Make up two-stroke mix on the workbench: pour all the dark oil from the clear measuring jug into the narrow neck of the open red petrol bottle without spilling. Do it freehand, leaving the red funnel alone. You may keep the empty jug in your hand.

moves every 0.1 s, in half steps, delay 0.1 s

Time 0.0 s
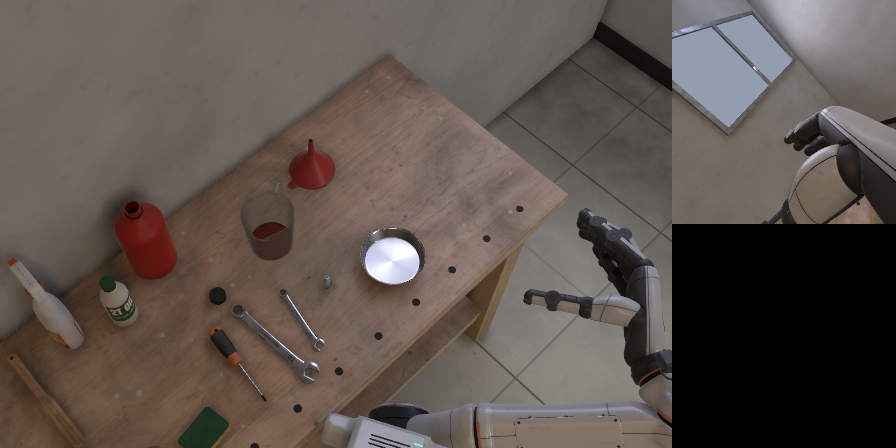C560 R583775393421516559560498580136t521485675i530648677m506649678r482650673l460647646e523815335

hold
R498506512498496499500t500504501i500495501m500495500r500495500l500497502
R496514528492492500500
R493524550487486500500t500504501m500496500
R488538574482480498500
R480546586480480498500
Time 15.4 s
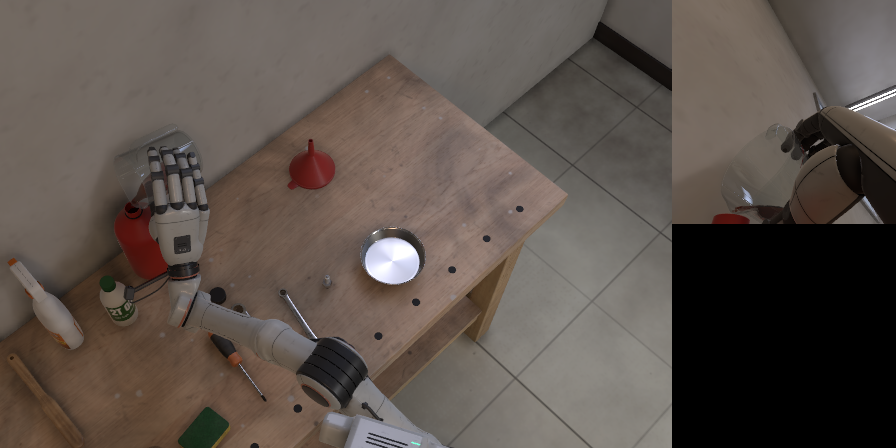C560 R405847480467489594527404499113t521494677i529628678m505627678r482624673l460646647e497840370

hold
R501496496503500499500
R501494496503500497500
R501494498503500497500
Rt498529503r501495500
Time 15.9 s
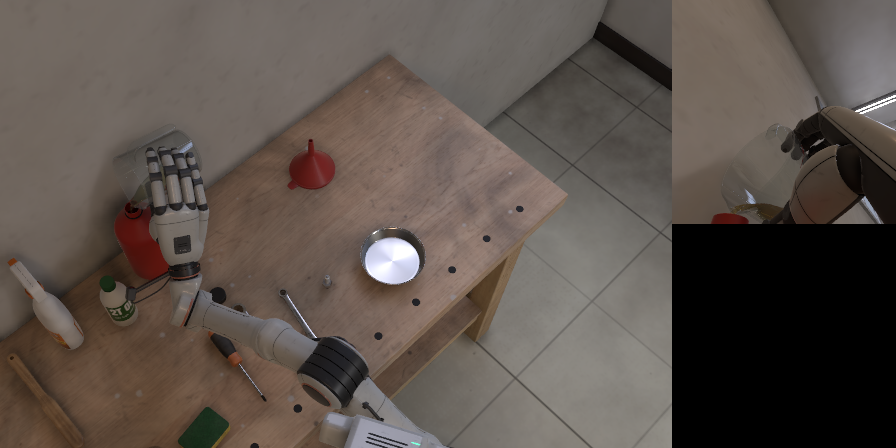C560 R405846479467488594525403497113t521494677i529628678m505627678r482624673l460646647e497839370

R501496496503500499500
R501496496503500497500
R501496496503500497500
hold
R501494496503500499500
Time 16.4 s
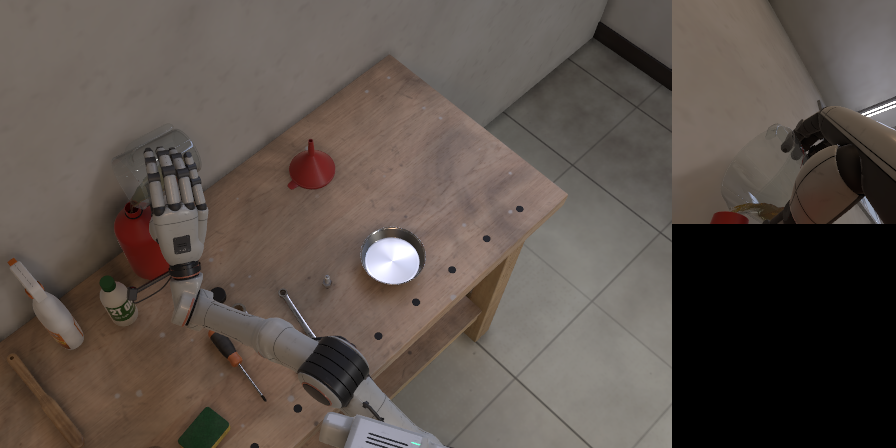C560 R404846479467487593523403494113t521494677i529628678m505627678r482624673l460646647e498839370

R501494496503500497500
R501494496503500497500
hold
R501496496503500499500
R501496496503500497500
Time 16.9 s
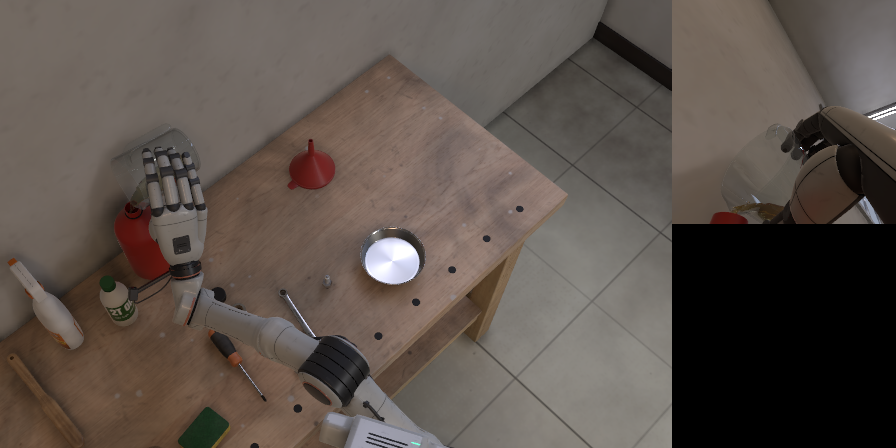C560 R404845479467486593521402493113t521494677i529628678m505627678r482624673l460646647e498839371

R501496498
R501494498503500499500
R499494496503500497500
hold
R501496496503500499500
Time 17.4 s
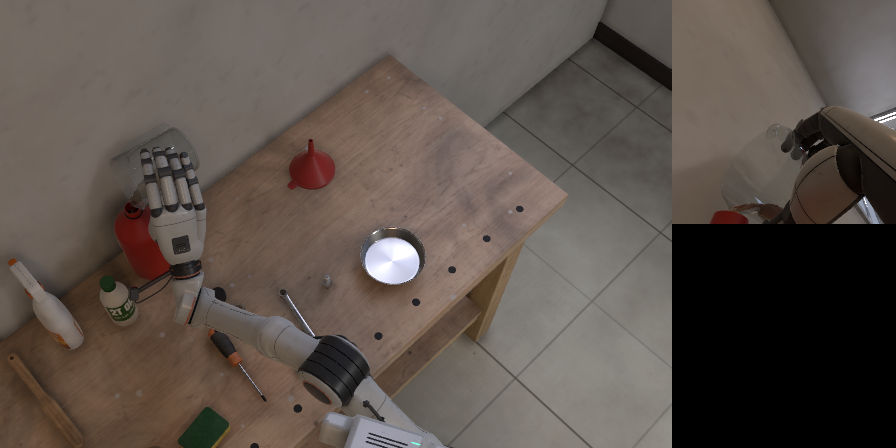C560 R403845478466485593518402490113t521494677i529628678m505627678r482624673l460646647e498839371

R501496496503500499500
R501496496503500497500
hold
hold
hold
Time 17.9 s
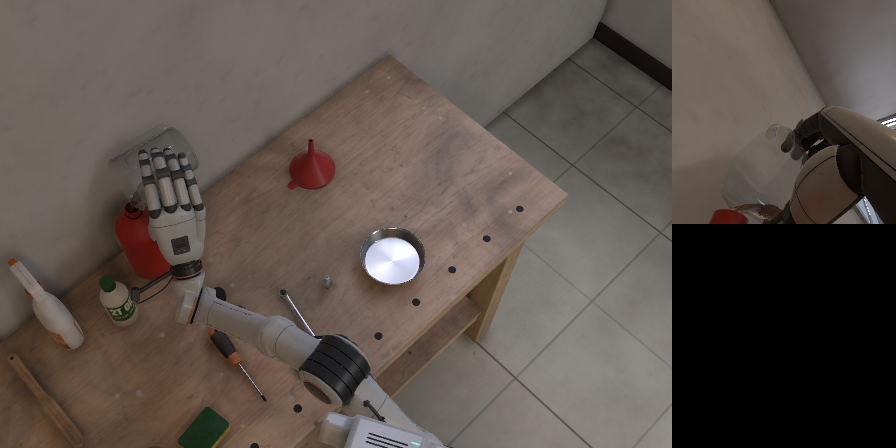C560 R403845478466484593516402489113t521494677i529628678m505627678r482624673l460646647e498839371

hold
R501494496
hold
Rt499528504i500482501m501491500r500495500
hold
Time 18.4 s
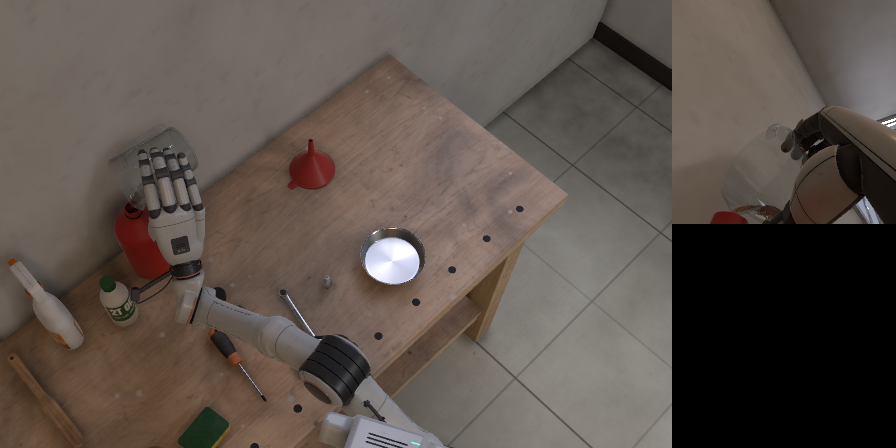C560 R403844478466483593516402489113t521494677i529628678m505627678r482624673l460646647e498839371

hold
hold
hold
hold
hold
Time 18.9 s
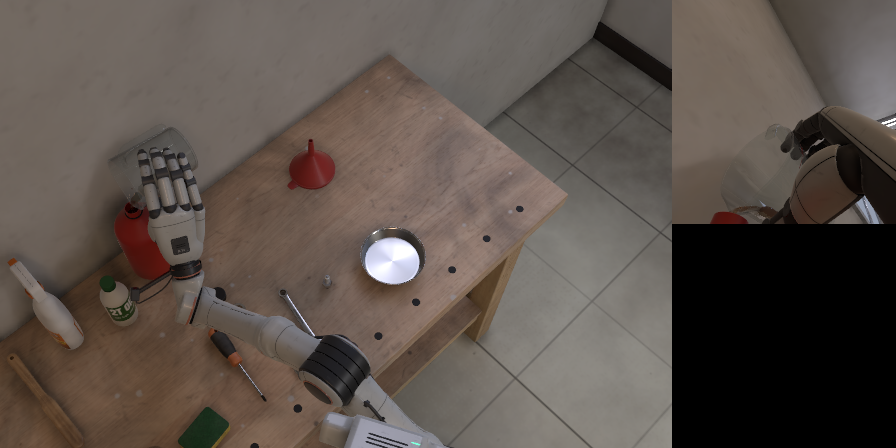C560 R403844478466484593516402489115t520492677i530628678m506627678r482624673l460646647e498839371

R503496497503500499500
R501496496
R501496496503500497500
R501494496503500497500
R501494496503500497500t500529503m500491499
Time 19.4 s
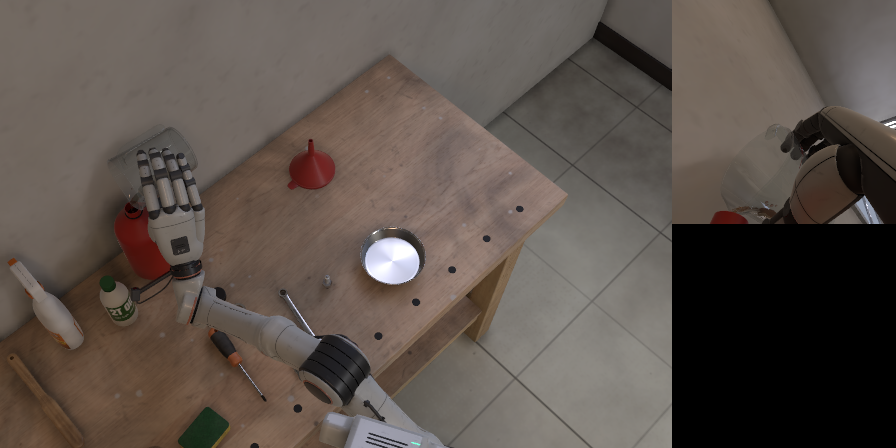C560 R403844478466483592516402487115t520492677i530628678m506627678r482624673l460646647e498839371

R499494496503498497500
R499496496505498497500
R501494496505500497500
R501494498504500495500
R501492496504500495500
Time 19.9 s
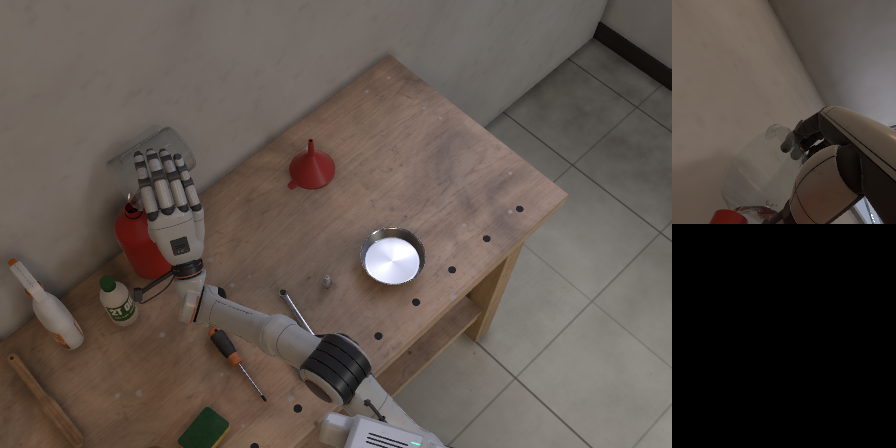C560 R402844477465481592512402484114t521493677i530628678m506627678r482624673l460646647e498839372

R501494496506500495500
R499496496506500495500
R499496496506500495500
R498494493506500495500
R498494493506500494500
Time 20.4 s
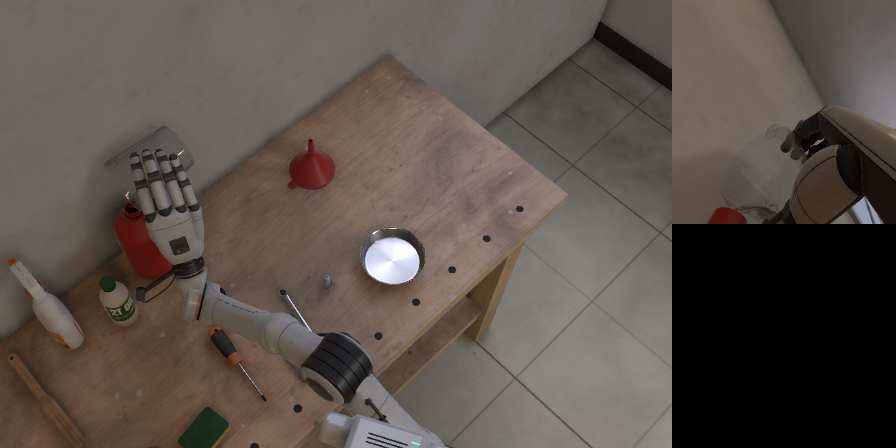C560 R401843476464479591508402480114t521493677i530628678m506627678r482624673l460646647e499839372

R498494493506500494500
R500494494506500494500
R496492492509498492500
R496492492509498492500
R496494492509500490500
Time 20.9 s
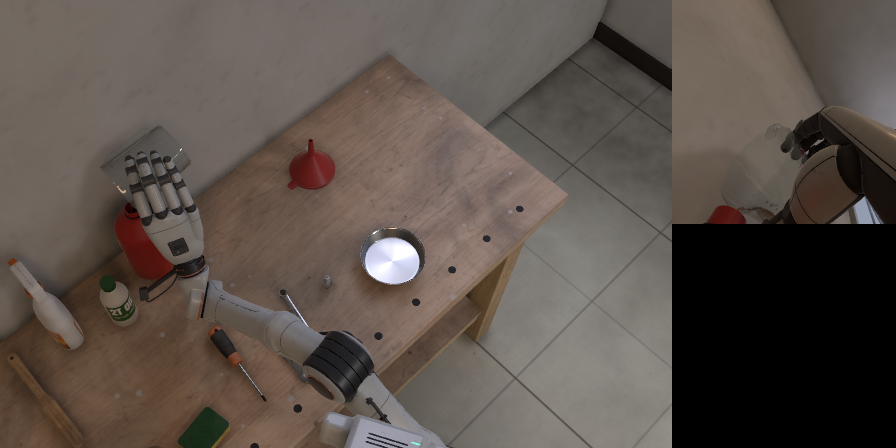C560 R400841475463475589501404473114t521493677i530628678m506627678r482624673l460646647e500839373

R498494493509500490500
R498494493509500490500
R496494492509498490500
R496494492509498492500
R496494492509500492500
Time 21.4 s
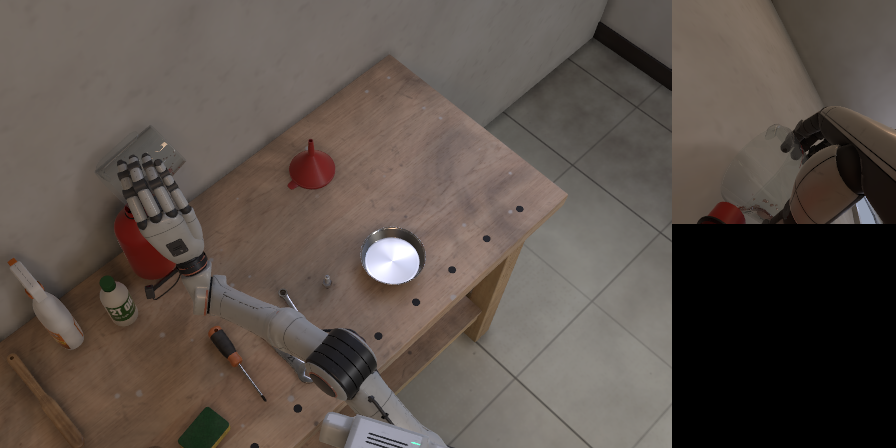C560 R398840473460471587492407465113t521493677i530628678m506627678r482624673l460646647e501839374

R497496491509500490500
R497496491507500490500
R496494492507498492500
R496494492509498492500
R498496493508500494500
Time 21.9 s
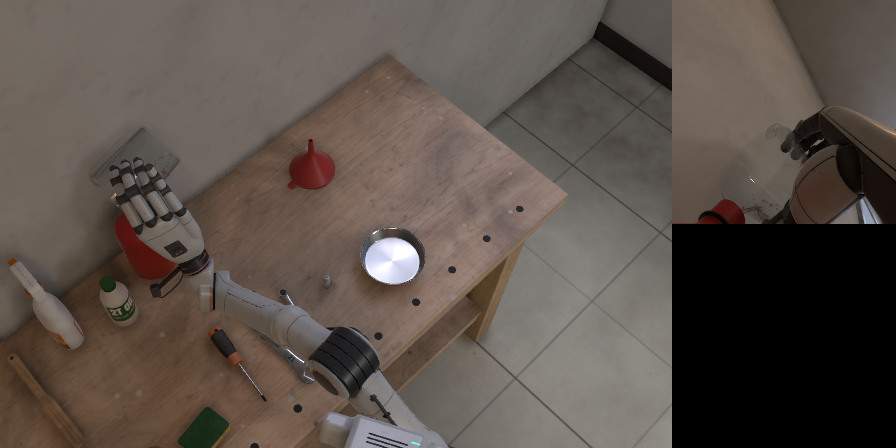C560 R396840471457468585484410458113t521493677i530628678m506627678r482624673l460646647e502838374

R498496493506500494500
R497494495506500494500
R500494494506500494500
R500496494504498495500
R499496496503498497500
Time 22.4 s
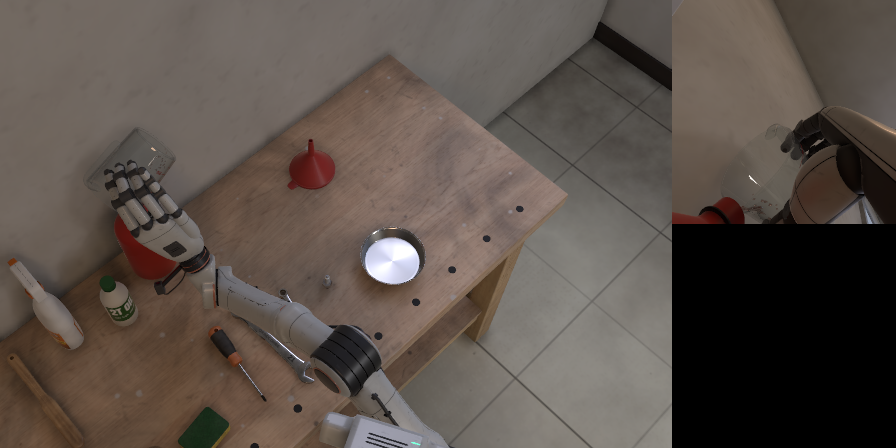C560 R395839470456465583479414453113t521493677i530628678m506627678r482624673l460646647e503838375

hold
hold
R503496497
hold
hold
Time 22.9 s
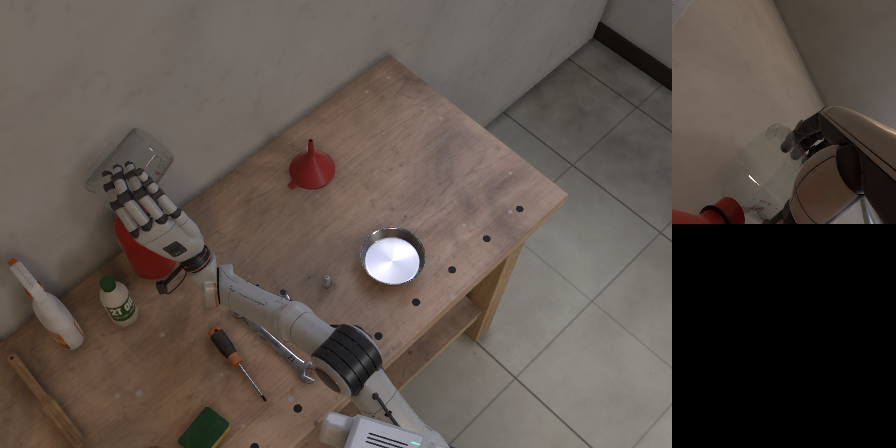C560 R395839470454465582478415452113t521493677i530628678m506627678r482624673l460646647e503838375

hold
hold
hold
hold
hold
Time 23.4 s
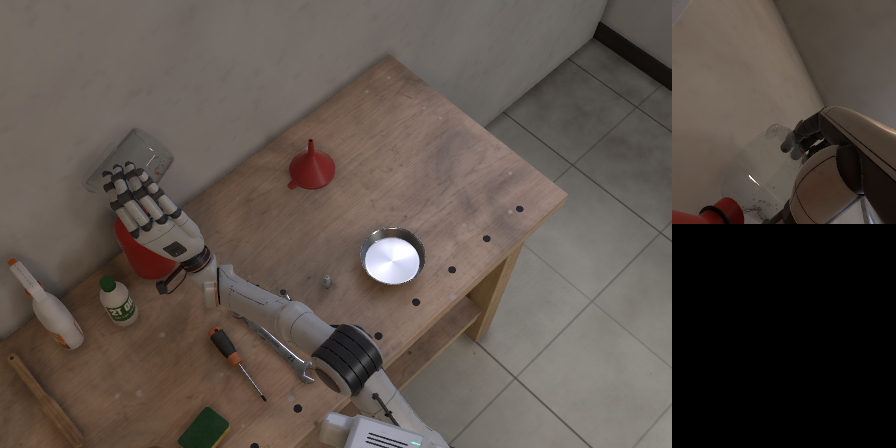C560 R395839470454465582478415452113t521493677i530628678m506627678r482624673l460646647e503838375

hold
hold
hold
hold
hold
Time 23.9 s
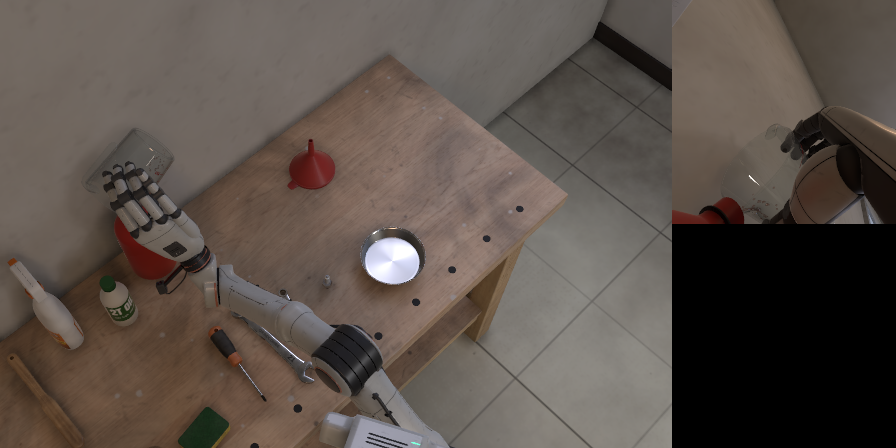C560 R395839470454465582478415452113t521493677i530628678m506627678r482624673l460646647e503838375

hold
hold
hold
hold
hold
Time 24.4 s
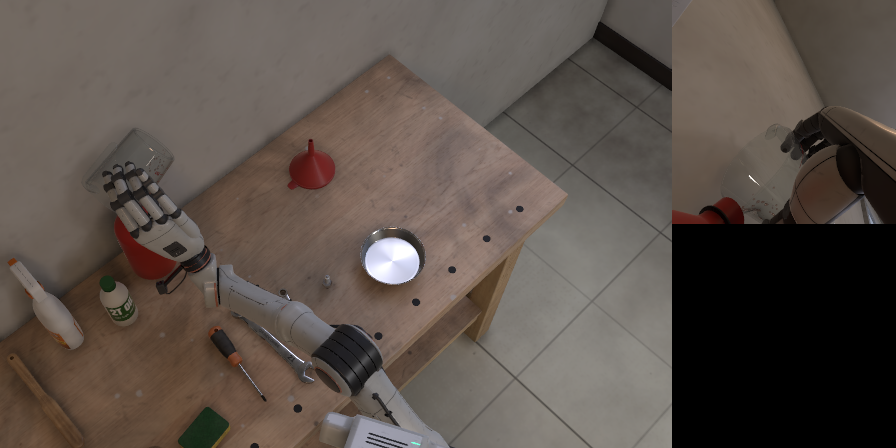C560 R395839470454465582478415452113t521493677i530628678m506627678r482624673l460646647e503838375

hold
hold
hold
hold
hold
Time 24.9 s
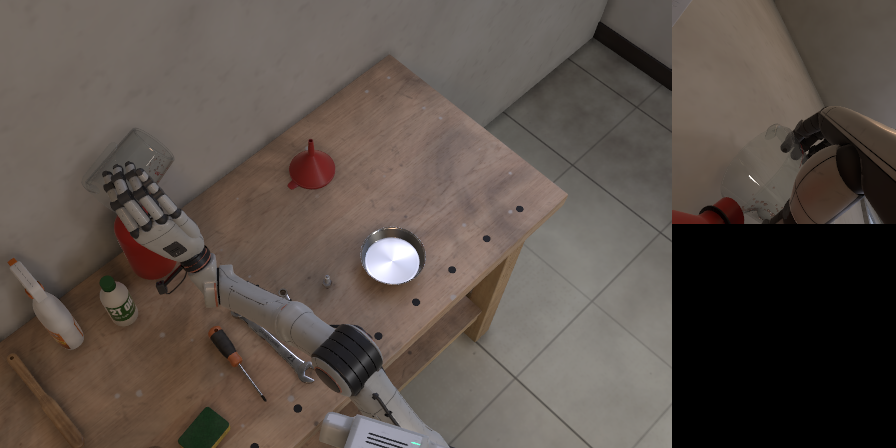C560 R395839470454465582478415452113t521493677i530628678m506627678r482624673l460646647e503838375

hold
R506496502494502506500
R511496505488502513500
R516496509483500520500
R521496513478500525500
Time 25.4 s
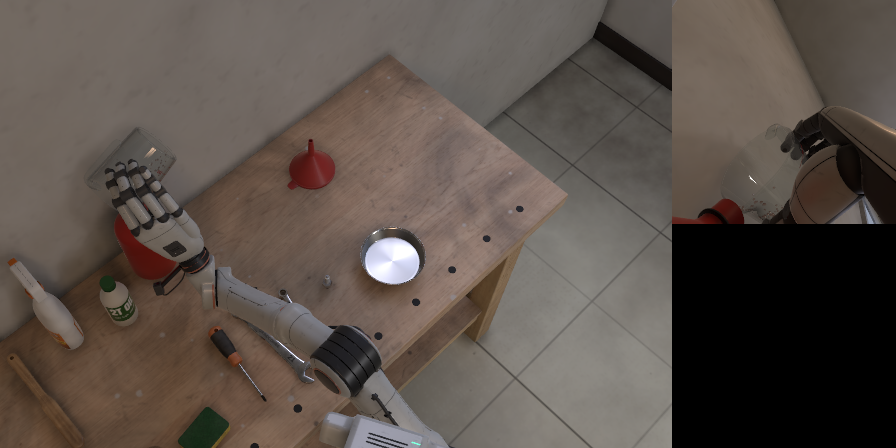C560 R396839471456467584482412456113t521493677i530628678m506627678r482624673l460646647e503838375

R521498515475502528500
R521500515475502528500
R519502514475502528500
R521504515475502528500
R519506512475502528500
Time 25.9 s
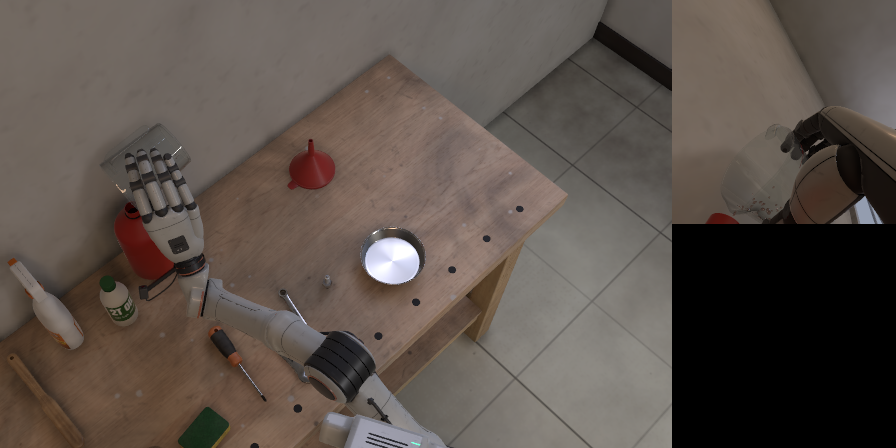C560 R401840476463477590505403478113t521493677i530628678m506627678r482624673l460646647e500838372

R519506512475502528500
R521506513475502528500
R524508512475502528500t500527503r501495500
R526510512475502526500
R526512510475502526500
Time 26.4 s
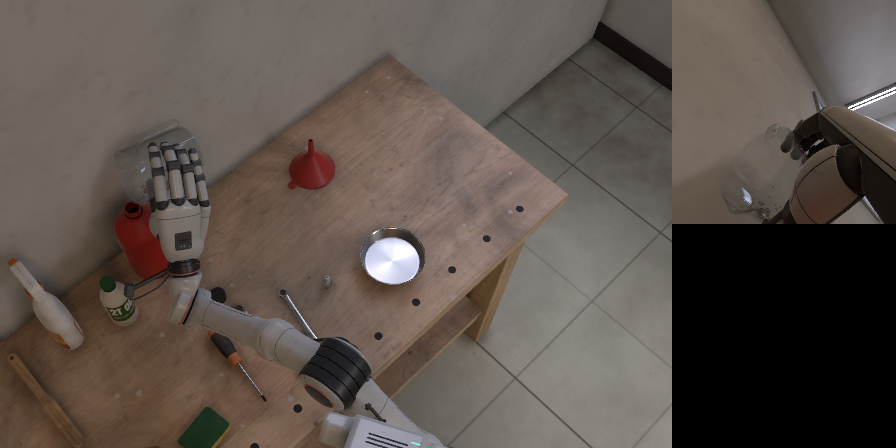C560 R406844480467490594529404500113t521493677i530628678m506627678r482624673l460646647e498838369

R526516510475502526500
R526520510475502528500
R529520509475502528500
R531520508475500526500
R531522508473500525500
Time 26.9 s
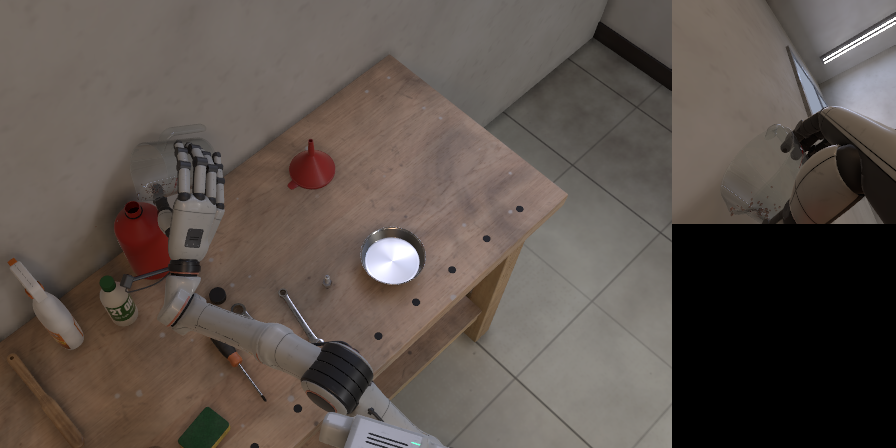C560 R413851484468506595554419523113t521493677i530628678m506627678r482624673l460646647e499835366

R533524508473502527500
R532524506475502528500
R532526506475502526500
R534526506473502525500
R534526504473500525500
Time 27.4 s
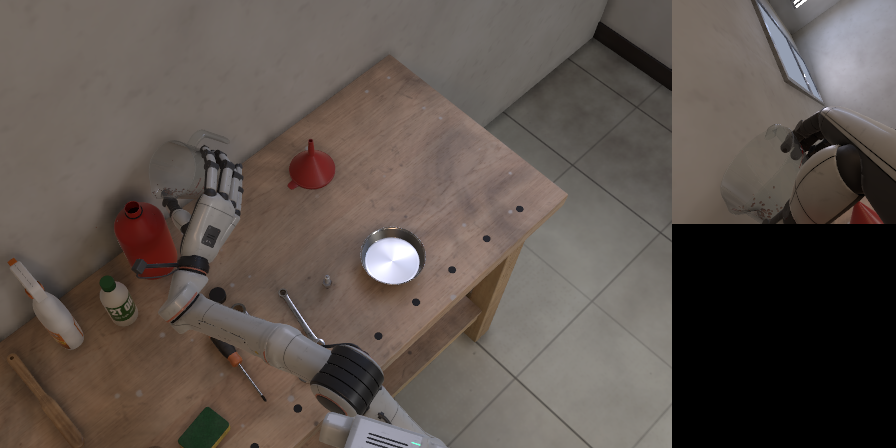C560 R421859486464520591572444541113t521493677i530628678m506627678r482624673l460646647e504831363

R535524502473500527500
R535524502473502527500
R535524502473502525500
R534526500476500524500
R532522499478500523500
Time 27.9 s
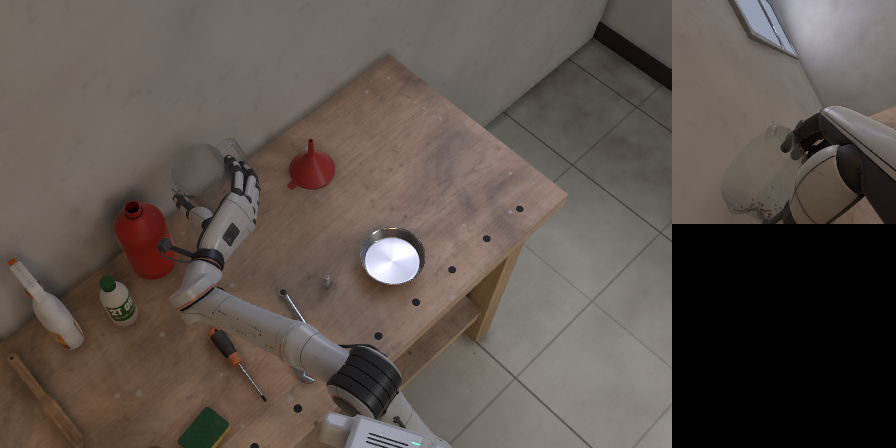C560 R429867488457532584583477551113t521493677i530628678m506627678r482624673l460646647e511825360

R527516500481502519500
R520510498485502514500
R513508498489500507500
R511502499495500503500
hold
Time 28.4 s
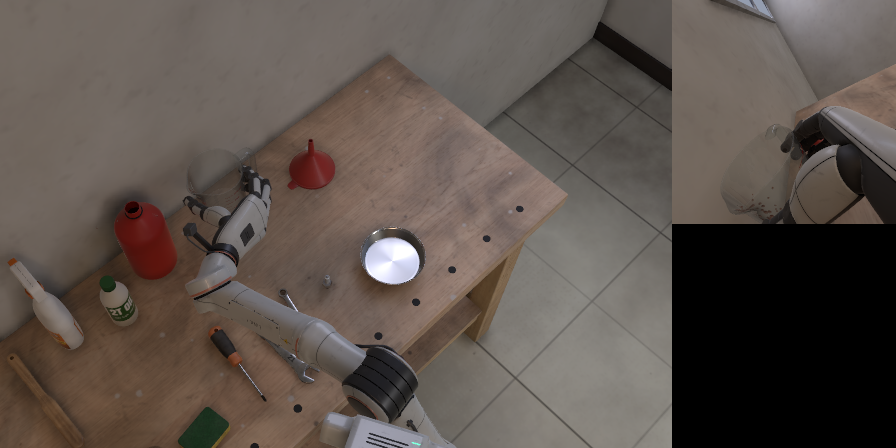C560 R435873487451537579585499553113t521493677i530628678m506627678r482624673l460646647e517822359

hold
hold
R501498496
hold
hold
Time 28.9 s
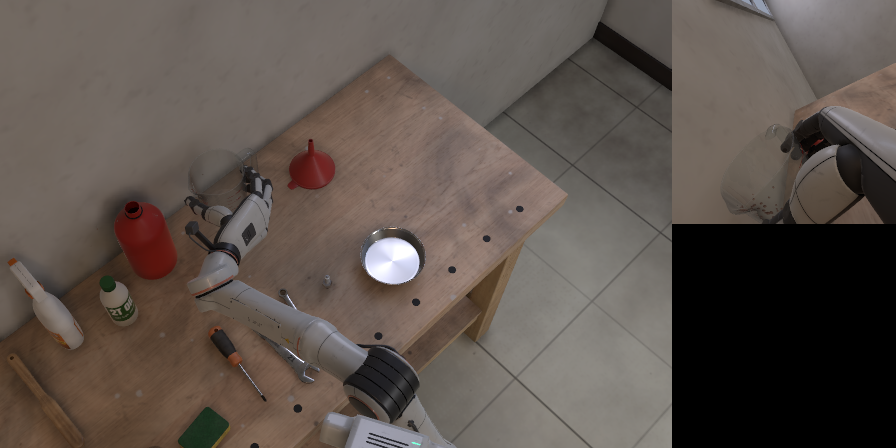C560 R435873488451538579585499553113t521493677i530628678m506627678r482624673l460646647e517822358

hold
hold
hold
hold
hold
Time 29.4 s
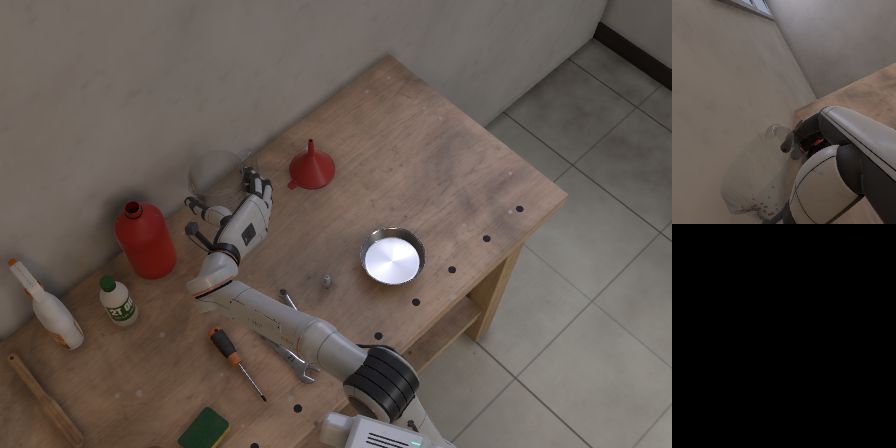C560 R435873487452538579585499553113t521493677i530628678m506627678r482624673l460646647e517822358

hold
hold
hold
hold
hold
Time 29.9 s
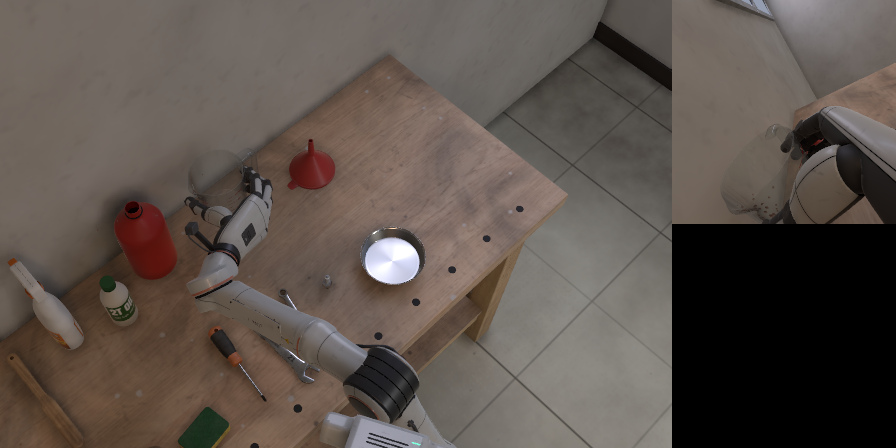C560 R435873487452538579585499553113t521493677i530628678m506627678r482624673l460646647e517822358

hold
hold
hold
hold
hold
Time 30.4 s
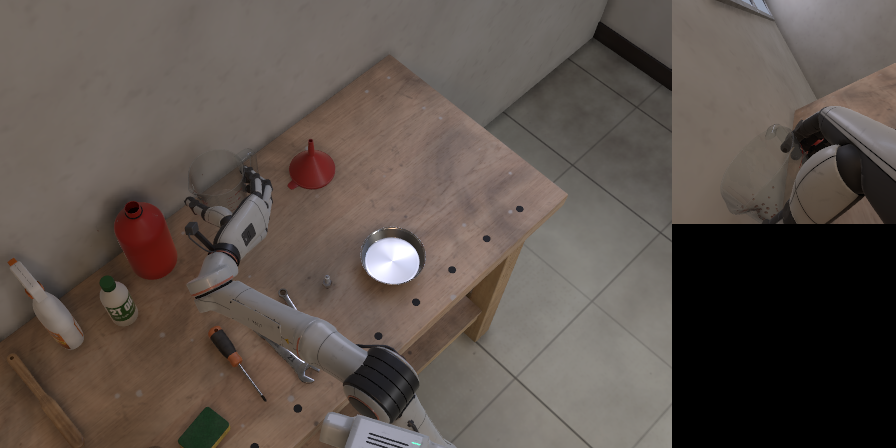C560 R435873487452538579585499553113t521493677i530628678m506627678r482624673l460646647e517822358

hold
hold
hold
hold
hold
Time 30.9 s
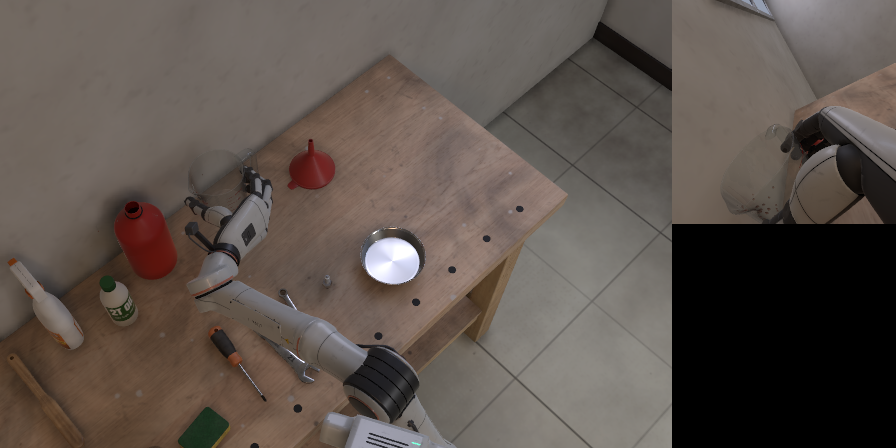C560 R435873487452538579585499553113t521493677i530628678m506627678r482624673l460646647e517822358

hold
hold
hold
hold
hold
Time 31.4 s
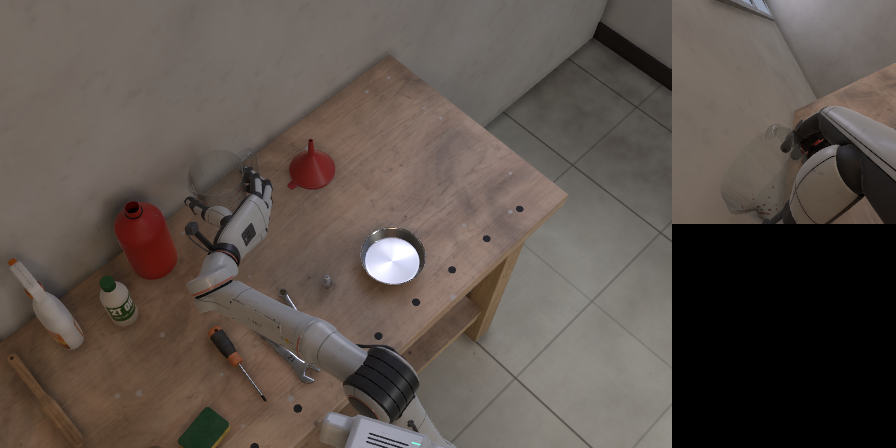C560 R435873487452538579585499553113t521493677i530628678m506627678r482624673l460646647e517822358

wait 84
Rt501526503i500481500r499495501
hold
hold
Rt500526503r500496500
hold
hold
hold
hold
hold
hold
hold
hold
hold
hold
Rt499526503r501496500
hold
hold
hold
hold
hold
hold
hold
hold
hold
hold
hold
hold
hold
hold
hold
hold
hold
hold
hold
hold
hold
hold
hold
hold
hold
hold
hold
hold
hold
hold
hold
hold
hold
hold
hold
hold
hold
Rt498526503i499481500m501491499
done
